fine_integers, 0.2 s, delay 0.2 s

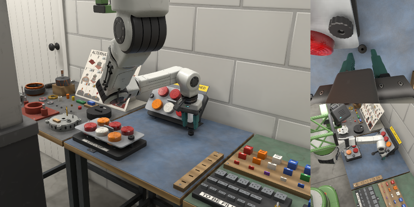R 814 128 59, 21 3 -98, 15 -99 0, 42. Base. Camera -261 -526 613, 73 58 -35, 63 -78 2
81398,12808,5896,-31050,-2271,-3251,4153,0,0,0

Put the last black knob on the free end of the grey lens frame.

81539,12783,5278,-31050,-2233,-3284,4153,14,-6,-2
